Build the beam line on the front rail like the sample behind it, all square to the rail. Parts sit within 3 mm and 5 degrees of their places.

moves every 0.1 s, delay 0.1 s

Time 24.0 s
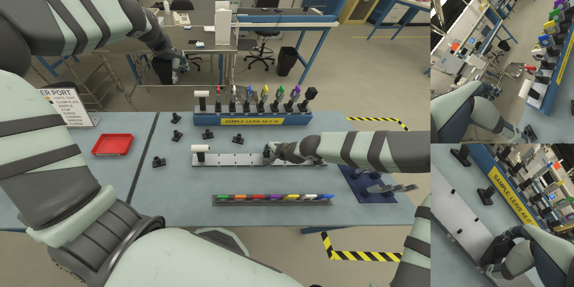C554 R562639335500600498499502600054t513508604i520574605m505574605r491536547e590539272 L469573384500600500466500406081t513510603i518411604m503411605r489410602e432514295 E520554

hold
hold
hold
R500502498
R500503498t500509500i500496500m500495500
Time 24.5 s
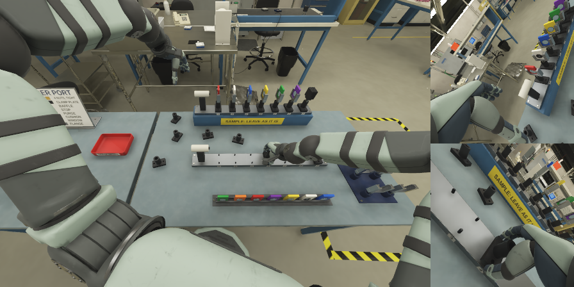C554 R561639336500600499499501600054t512507604i520574605m505574605r491536547e590539272 L469573384500600500466500406081t513510603i518411604m503411605r489410602e432514295 E520554

R500503499t500503500i500499500m500498500
R500501499t500499500i500501500m500501500
hold
R500500498499500500500i500501500m500501500
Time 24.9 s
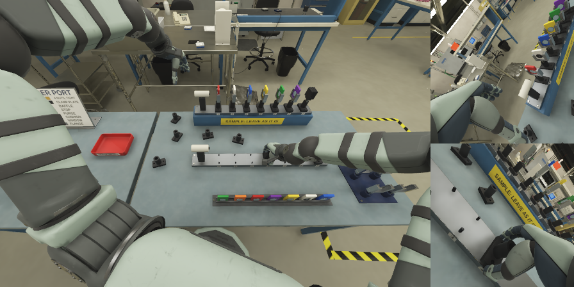C554 R561641336500600499499501600056t512506604i520575605m505575605r491536547e590540273 L469573384500600500466500406081t513510603i518411604m503411605r489410602e432514295 E520554

Rt500499500i500501500m500501500
Rt500497500i500503500m500503500
Rt501491500i500506500m500507500r500499502
Ri500507500m500507500r500499504
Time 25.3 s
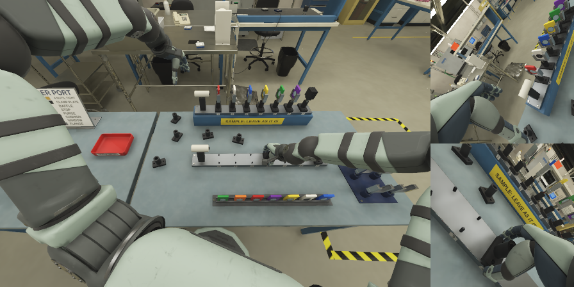C554 R561641335500600498499502600060t512504604i520577605m505577605r491536547e590540273 L469573384500600500466500406081t513510603i518411604m503411605r489410602e432514295 E520554

Rt500494500i500504500m500504500r500499504 Lr500501500
Ri500501500r500499505 Li501500500r500515501
Rr500499504 Li502500500m501500500r500540492
Rr500499504 Lm502500500r502553468
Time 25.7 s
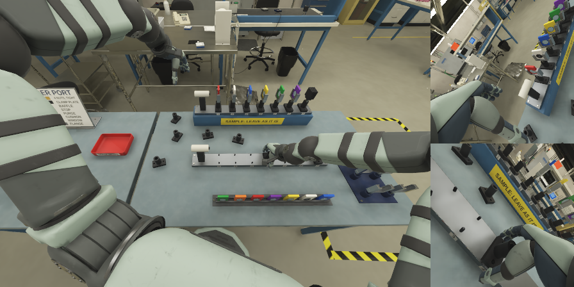C554 R561641335500600498499502600073t513497604i520582605m505582605r491534552e590540273 L469573384500600500466500406081t513510603i518411604m503411605r489419603e432514295 E520554

Lr502539454
Lr502517463
hold
Lr500500494
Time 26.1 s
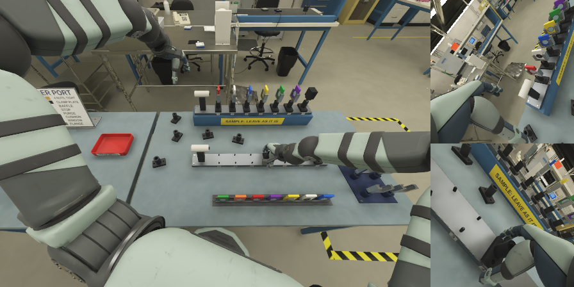C554 R561641335500600498499502600073t512497604i520582605m505582605r491534555e590540273 L469573384500600500466500406081t513510603i520411604m505411605r491466559e432514295 E520554

R501499499 L500500499t500499500i500504501m500501500
R501492499 L497507501t500496501m500505500r500500499
R502484499 L492516505t500496501i500504501
R509473496 L486528509500501500500t500492502i500503501m500502500
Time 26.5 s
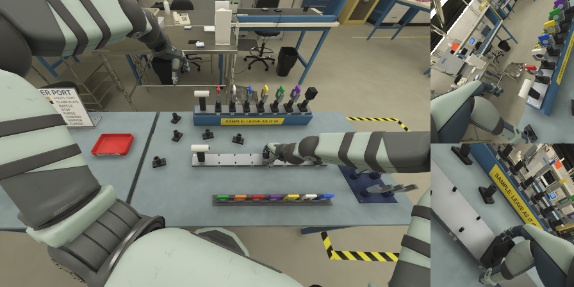C554 R562639335500600498499502600073t512497604i520582605m505582605r491534556e590538271 L468575385500600500466500406081t513508604i520415605m505413605r491466555e431516296 E520554

R520465492e515481474 L482537514t500498501i500501500m500501500
R530464487501500500500e522483467 L480542515500501500500
R538467485 L480544515500502500500
R542470483 L480544515
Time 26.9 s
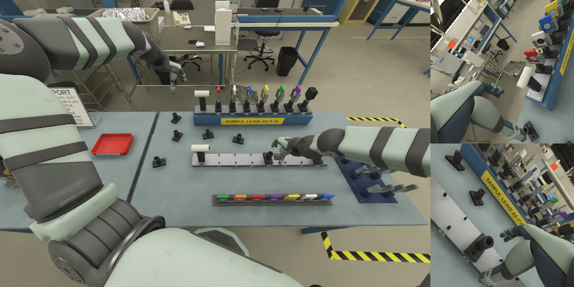C554 R571625332500600499499501600073t512497604i520582605m505582605r491534556e598530257 L460591391500600499464499407077t513505605i520416605m505415605r491466556e428524304 E520554

R543472483 L479544516501501500500
R543473483 L479543516501501500500
R544474484 L479543515501501500500
R544475483501500500500 L480544514500502500500
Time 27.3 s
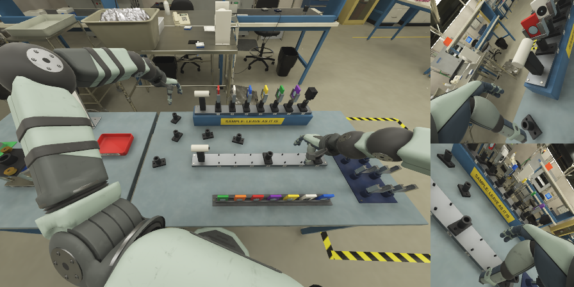C554 R590613325500600499499501600073t512497604i520582605m505582605r491534556e606527241 L451611398500600500462500407078t513506605i520416605m505415605r491466556e425536312 E520554

R545476483 L482543514
R546477483e512505470 L486535511501501500500
R544479483 L491525507
R537485485 L495514502
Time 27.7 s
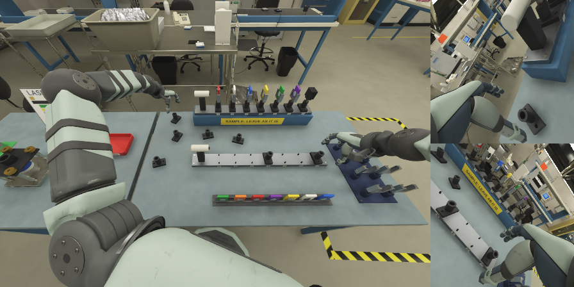C554 R609603318500600500499500600073t512497604i520582605m505582605r491534556e611528226 L444628404500600500460500408077t513506605i520416605m505415605r491466556e425548318 E520554

R528491488500500500500
R516496493 L500500499500500500500
hold
hold
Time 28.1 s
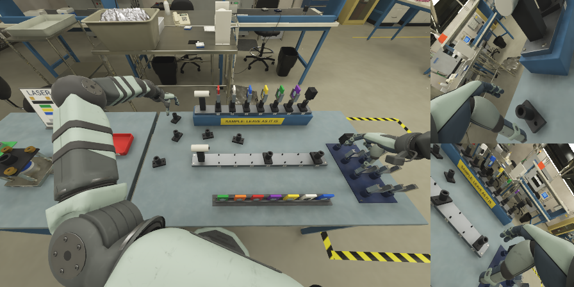C554 R619600314500600500499500600073t512497604i520582605m505582605r491534556e612529223 L443630405500600500460500408077t513506605i520416605m505415605r491466556e425550319 E520554

hold
hold
hold
hold
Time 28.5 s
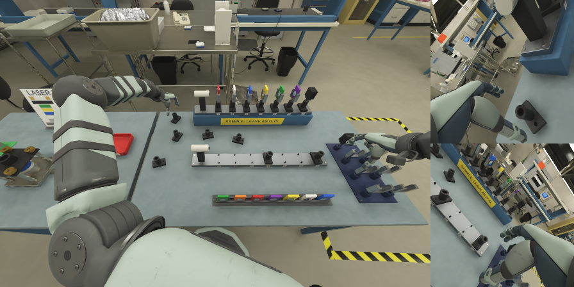C554 R619600315500600500499500600073t512497604i520582605m505582605r491534556e612529223 L443630405500600500460500408077t513506605i520416605m505415605r491466556e425550319 E520554

hold
hold
R499500499 L499499499
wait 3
L502508493500502500500
L504519489500503500500t500499500i500502500m500502500
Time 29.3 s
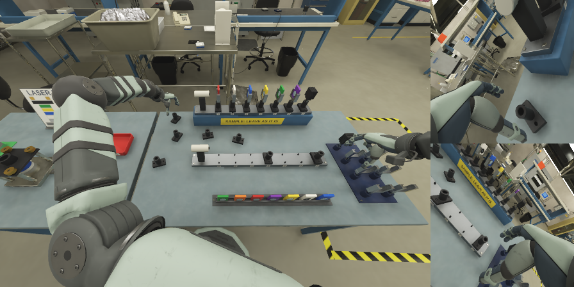C554 R619600315500600500499500600073t512497604i520582605m505582605r491534556e612529223 L443630405500600500460500408077t513506605i520416605m505415605r491466556e425550319 E520554

L503529491500503500500t500496500i500505500m500505500
L501532495m500505500
L500526498t500496500i500503500m500505500
L500516499t500497500i500503500m500504500
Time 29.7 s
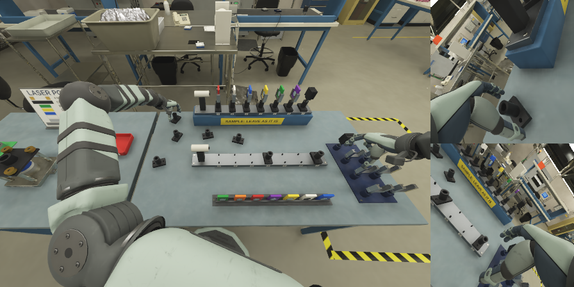C554 R619600315500600500499500600073t512497604i520582605m505582605r491534556e612529223 L444643402500600500457500410069t513502605i520421605m505420605r491466556e425556321 E520554

L500507499t500497500i500505500m500505500
Lt500497500m500505500
L500499499t500497500i500504500
Lt500497500
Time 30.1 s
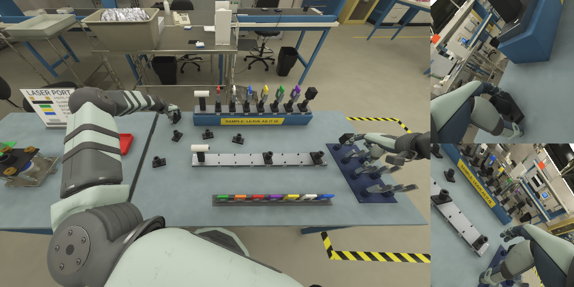C554 R619600315500600500499500600073t512497604i520582605m505582605r491534556e612529223 L444646402500600500457500410060t513498605i520425605m505425605r491466556e425558321 E520554

Lt500497500
Lt500499500i500501500m500502500
Lt500495500i500504500m500504500r500500498
Lt500490500i500506500m500506499
L500497499r500500497
L500490498t500489500i500506500m500506499
L502480496i500506500r500500498
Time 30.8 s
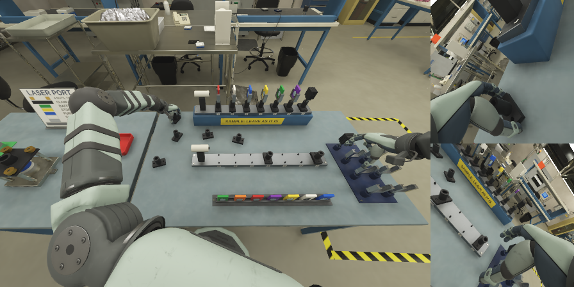C554 R619600315500600500499500600073t512497604i520582605m505582605r491534556e612529223 L444646402500600500457500410054t513495605i520428605m505428605r491466553e425557321 E520554

L509471486500498500500r500500498
L517466475500496500500r500500498e492465484
L525468465500495500500r500500498e492465482
L531472461500495500500
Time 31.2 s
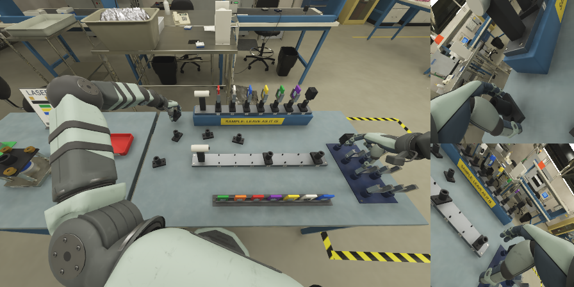C554 R619600314500600500499500600073t512497604i520582605m505582605r491534556e612529223 L449634395500600500461500408054t512495605i520429605m505429605r491466551e422543314 E520554

L534476460500495500500t501488500r500499498
L536480460500495500500
L538482461499495500500
L540482462499495500500r500499498
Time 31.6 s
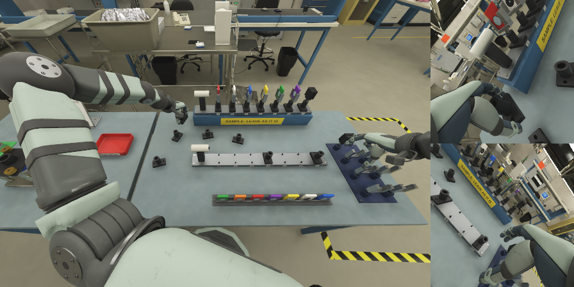C554 R619600315500600500499500600073t512497604i520582605m505582605r491534556e612529223 L464624378500600501468501405054t513495605i520429605m505429605r491465549e424531308 E520554

L541483463500495500500
L543484464500495500500
L544485466499495500500
L545486468499495500500e540484495
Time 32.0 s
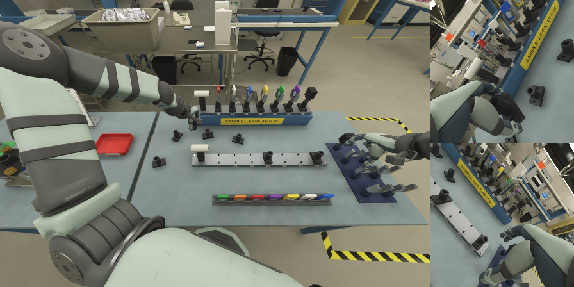C554 R619600315500600500499500600073t512497604i520582605m505582605r491534556e612529224 L482617363500600500475500403054t513495605i520429605m505429605r491465547e437521305 E520554

L546488470500494499500e543487495
L548489471500494499500
L549491472500495500500
L550494474499495500500t502489500i499506500r500499500
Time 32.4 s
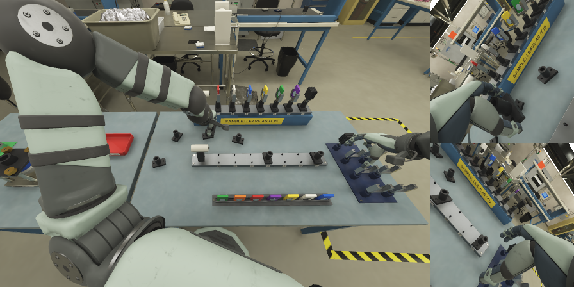C554 R619600315500600500499500600073t512497604i520582605m505582605r491534556e612529224 L502613350500600500483500402054t513495605i520429605m505429605r491465547e457515301 E520554

L551498476499495499500
L551502479500495499500
L550509482500495500500
L548518484500495500500
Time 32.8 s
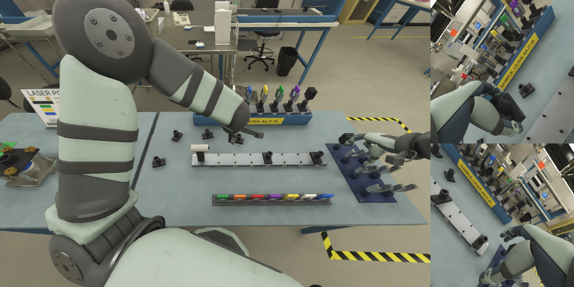C554 R619600315500600500499500600073t512497604i520582605m505582605r491534556e612529224 L525613341500600500490500401054t514495605i519429606m505429605r491464547e479518296 E520554

L540530487500495499500
L531538491501495499500e539537508
L517537495501496500500t499488500e525539517
L506531498500497500500e512534519
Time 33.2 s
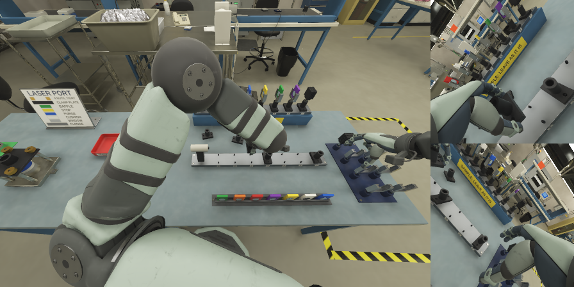C554 R619600315500600500499500600073t512497604i520582605m505582605r491534556e611529224 L541627336500600500498500400054t514495605i519429606m505429605r491464547e495532299 E520554

L500520499e504524515
L498510499e501515510
L499504499e500509507
L499503499e500508506
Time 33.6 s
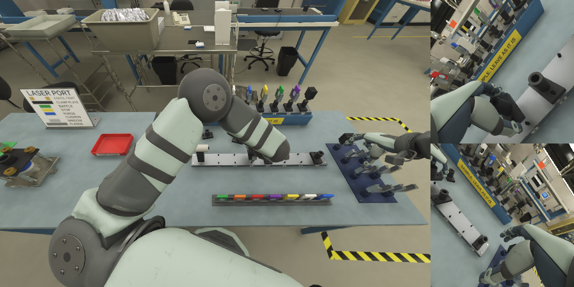C554 R619600315500600500499500600073t512497604i520582605m505582605r491534556e612529223 L542634336500600500500500400054t513495605i519429606m505429605r491464547e496539304 E520554

hold
L499501500
hold
hold
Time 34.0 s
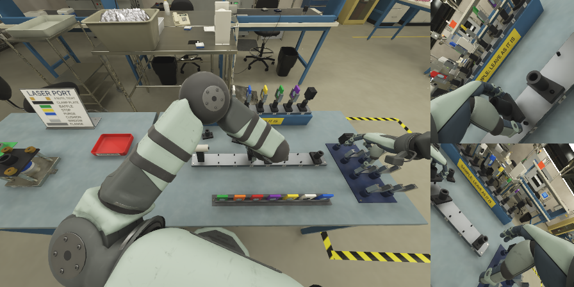C554 R619600315500600500499500600073t512497604i520582605m505582605r491534556e612529224 L542636336500600500500500400054t513495605i519429606m505429605r491464547e496540305 E520554

hold
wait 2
L497499500
hold
hold
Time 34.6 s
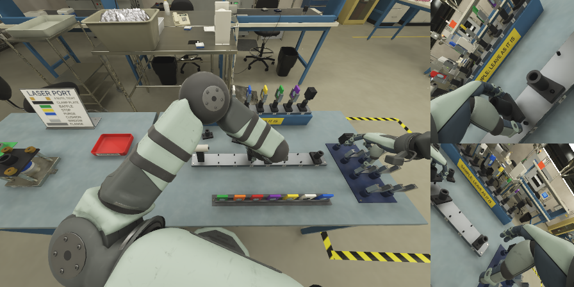C554 R619600315500600500499500600073t512497604i520582605m505582605r491534556e612529224 L541636336500600500500500400054t513495605i519429606m505429605r491464547e495540305 E520554

hold
L500505496500499498500
L501511494500499496500
L500512495
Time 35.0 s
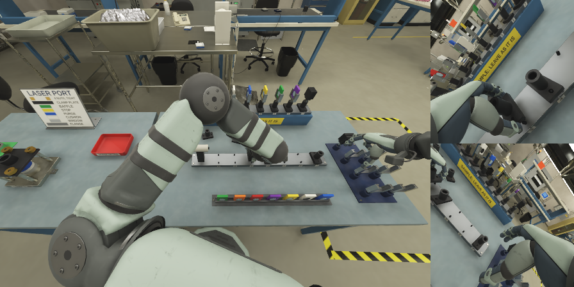C554 R619600315500600500499500600073t512497604i520582605m505582605r491534556e612529224 L542638335503600500500500400054t513495605i519429606m505429605r491464547e496542305 E520554

L499509498e500512506
L499505500e498512508
Le498508506
hold
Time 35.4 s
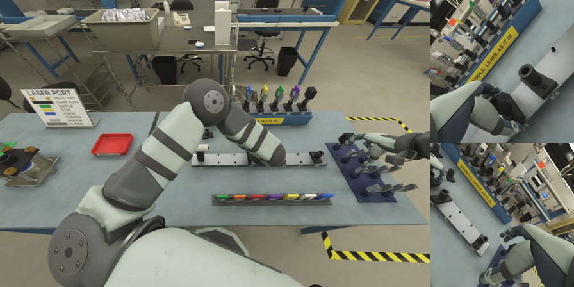C554 R619600315500600500499500600073t512497604i520582605m505582605r491534556e612529223 L542641334503600500500500400054t513495605i519429606m505429605r491464547e495545308 E520554

L499499499
hold
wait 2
L498501499
L499503499500501499500t500491500i500504500m500504500
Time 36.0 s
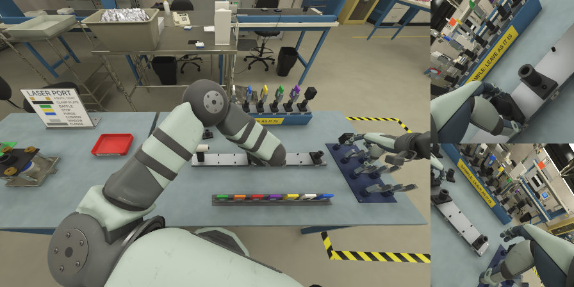C554 R619600315500600500499500600073t512497604i520582605m505582605r491534556e612529224 L542641334503600500500500400054t513495605i519429606m505429605r491464547e495546308 E520554

L499503499t500497500i500501500m500501500
L498501500500500500500t500501500i500499500m500499500
L498500500
Lt500501500i500499500m500499500
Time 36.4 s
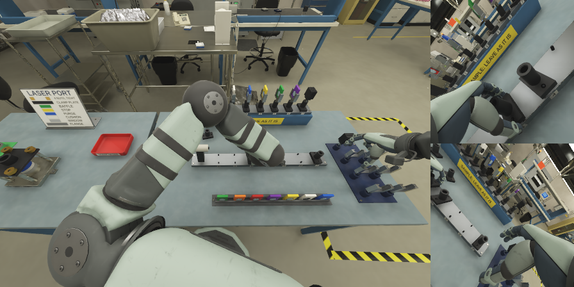C554 R619600315500600500499500600073t512497604i520582605m505582605r491534556e612529224 L542642335504600500500500400057t513497605i520427606m505427605r491464547e495546308 E520554

L499500499t500501500i500499500m500499500
Lt500503500i500497500m500497500
Lt500507500i500492500m500492500r500501502
Li500492500m500492500r500502505
Lr500502506
L498495499t500502500i500497500m500496500r500501505
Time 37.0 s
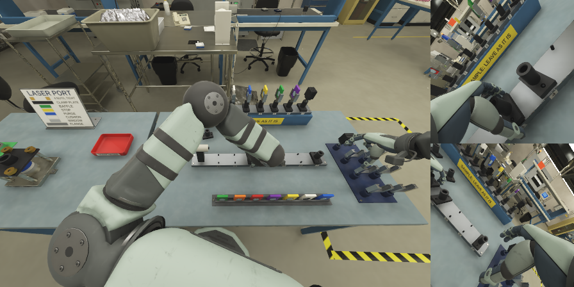C554 R619600315500600500499500600073t512497604i520582605m505582605r491534556e612529224 L542642334504600500500500400071t513504605i520419606m505420605r491465550e496546308 E520554

L498488499t500502500i500497500m500496500r500501504
L491483502500501500500m500497500
L479482507500503500500
L465485513500505500500
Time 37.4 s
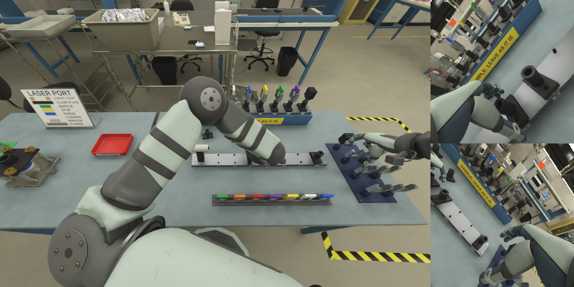C554 R619600315500600500499500600073t512497604i520582605m505582605r491534556e611529224 L540637335503600500499500400077t513506605i520416606m505416605r491466555e490541309 E520554

L453488517500506500500
L447491519500507500500
L446493520500507501500e442491515
L447495520500507501500
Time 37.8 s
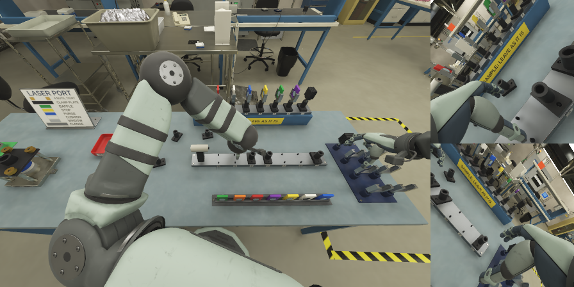C554 R619600315500600500499500600073t512497604i520582605m505582605r491534556e612529224 L520633343503600500489500401077t513506605i520416606m505416605r491467555e469534315 E520554

L447496519500507501500
L447496519500507501500
L446496520500507500500
L446497520500507500500
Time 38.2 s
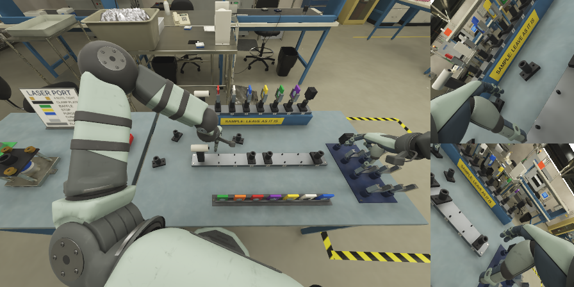C554 R619600315500600500499500600073t512497604i520582605m505582605r491534556e612529223 L498631351502600499479500402077t513506605i520416606m505416605r491467555e441534316 E520554

L445498520500507501500e435514488
L446498520500507501500
L446498520501507501500
L447499519501507501500
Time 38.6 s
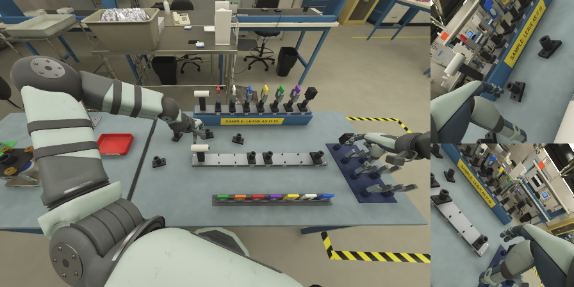C554 R619600315500600500499500600073t512497604i520582605m505582605r491534556e612529223 L476630361502600499469500405077t513506605i520416606m505416605r491467555e415540309 E520554

L447500519500507501500
L453502517500507501500
L463504513501505501500
L477504508501503501500
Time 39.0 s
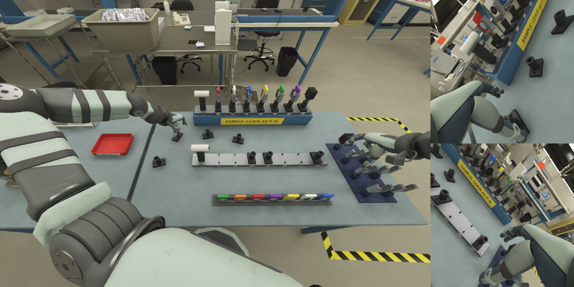C554 R619600315500600500499500600073t512497604i520582605m505582605r491534556e613529224 L455631369501600500460500408077t513506605i520416606m505416605r491467555e402547301 E520554

L490501503
hold
L501499499500500500500
hold
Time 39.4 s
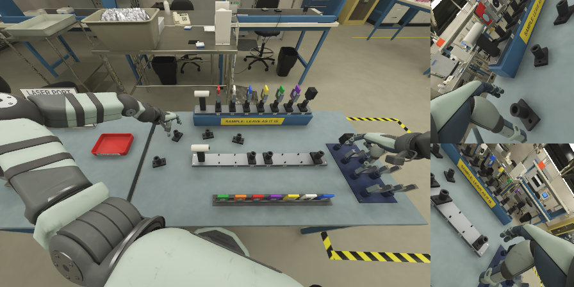C554 R619600315500600500499500600073t512497604i520582605m505582605r491534556e612529224 L451632370500600500458500409077t513506605i520416606m505416605r491467555e401548301 E520554

hold
hold
hold
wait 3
L501510497500499500500e501506504
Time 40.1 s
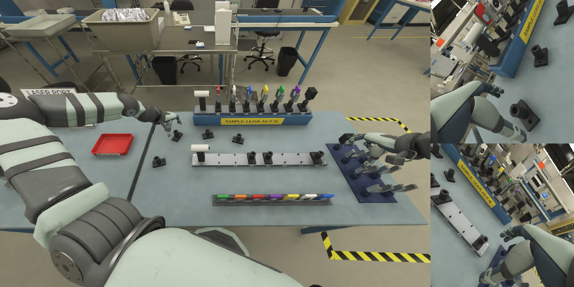C554 R619600315500600500499500600073t512497604i520582605m505582605r491534556e612529224 L451632370500600500458500409077t513506605i520416606m505416605r491467555e401548301 E520554

L502520496500498500500t500499500i500501500m500502500e503510508
L502526496t500496500i500504500m500505500
L501526498t500496500m500505500
L500521499t500496500i500504500m500504500
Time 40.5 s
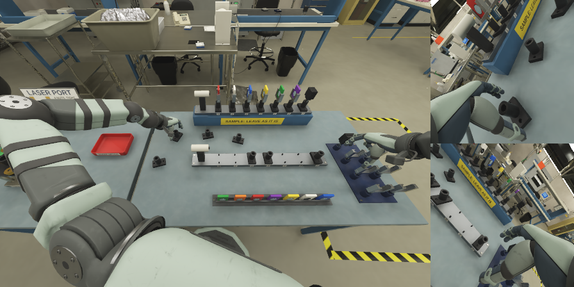C554 R619600315500600500499500600073t512497604i520582605m505582605r491534556e612529224 L452642369500600500460500408070t513502605i520419606m505419605r491467555e402552304 E520554

L499513499t500496500i500503500m500504500
L499506499i500503500m500505500
L500502499t500497500i500503500m500505500
L500500499t500497500i500503500m500504500
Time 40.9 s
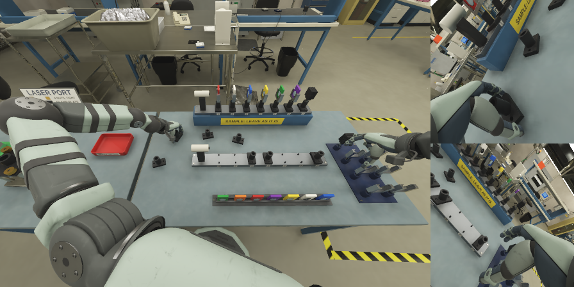C554 R619600315500600500499500600073t512497604i520582605m505582605r491534556e612529223 L452646369500600500460500408062t513498605i520423606m505425605r491467555e403554306 E520554

Lt500497500i500503500
Lt500499500i500499500m500501500
Lt500497500i500501500m500503500
Lt500492500i500503500m500505500r500500498
Lt500489500i500505500m500506499
L500498499m500506499r500500497
L501490499500499500500t500490500i500505500m500508499
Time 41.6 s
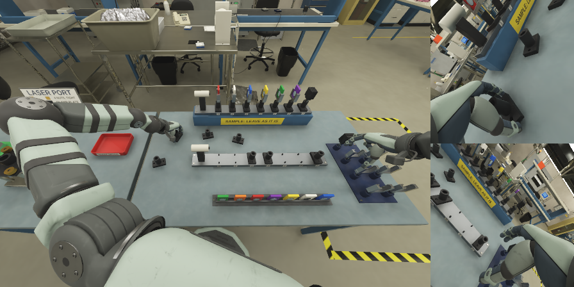C554 R619600315500600500499500600073t512497604i520582605m505582605r491534556e612529224 L452646369500600500460500408054t513494605i520427606m505428605r491466553e403554306 E520554

L505481499500498500500r500500498
L518474499500496500500t500490499r500500498
L533471499500494500500t500489499m500507499r500500498
L546474497500493500500
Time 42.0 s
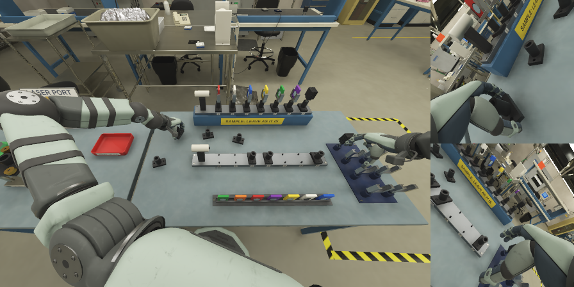C554 R619599315500600500499500600073t512497604i520582605m505582605r491534556e613529224 L457638369500600500464500407054t513494605i520428606m505428605r492466551e405550305 E520554

L552481494501493501500r500499498
L553488490500493501500e547483520
L554490487500493500500
L552493482500493499500r500499498
